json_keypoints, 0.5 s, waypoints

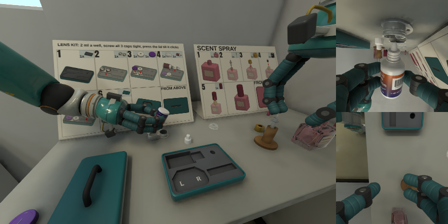R 313 -289 131, -1 0 -100, 100 6 -1, 32, tips 0 -25 145, 12 24 147, -12 24 147. L 464 -63 66, -13 -95 -27, 99 -14 0, 26, tips 0 22 145, 12 -21 146, -12 -21 146. Base. Head -14 26. Camera 194 -23 216, 87 -22 -44, -25 -97 0
{"right": {"points": [314.0, -288.7, 250.6, 287.3, -290.0, 130.8, 339.2, -287.1, 130.5], "thumb": [0.0, -25.1, 145.5], "index": [11.5, 24.0, 146.7], "middle": [-11.5, 24.0, 146.7]}, "left": {"points": [479.9, 51.8, 98.9, 486.6, -65.6, 65.9, 441.4, -59.4, 65.9], "thumb": [0.0, 21.8, 145.1], "index": [11.5, -20.8, 146.1], "middle": [-11.5, -21.1, 146.3]}, "base": [0.0, 0.0, 0.000], "head": [-0.249, 0.450]}

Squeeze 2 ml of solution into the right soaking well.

{"right": {"points": [314.0, -288.7, 250.6, 287.2, -290.0, 130.8, 339.3, -287.1, 130.5], "thumb": [0.0, -25.9, 145.5], "index": [11.5, 24.1, 146.7], "middle": [-11.5, 23.7, 146.5]}, "left": {"points": [479.9, 51.8, 98.9, 479.5, -64.6, 66.0, 448.6, -60.4, 66.0], "thumb": [0.0, 9.4, 140.5], "index": [11.5, -10.1, 142.4], "middle": [-11.5, -11.9, 143.3]}, "head": [-0.249, 0.448]}
